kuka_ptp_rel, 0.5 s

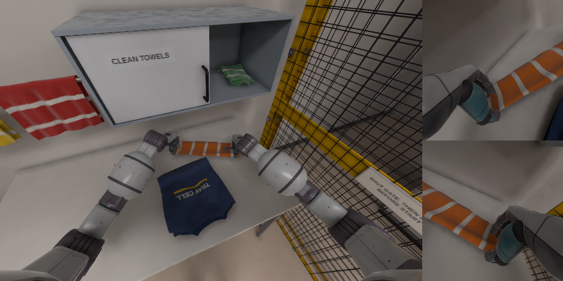R joints 36 32 -45 100 9 -68 51, 707 -147 60, 11 -1 -99, 99 -6 11, 45, tips 22 25 153, 30 90 155, 6 91 155. L joints 28 26 -23 97 16 -64 23, 727 222 63, 11 0 -99, -99 5 -11, 45, tips 21 -25 153, 30 -91 154, 6 -90 155. Torso joints 562. Base. Head 0 46. Camera 117 0 763, 69 0 -72, 0 -100 0

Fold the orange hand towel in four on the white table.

R: PTP_REL {A1 -0.50, A2 -0.33, A3 -0.10, A4 -1.04, A5 -0.64, A6 1.14, A7 0.10}
R: GRIP(45.1)
L: PTP_REL {A1 -0.36, A2 -0.36, A3 -0.19, A4 -1.20, A5 -0.46, A6 1.40, A7 -0.08}
L: GRIP(45.0)
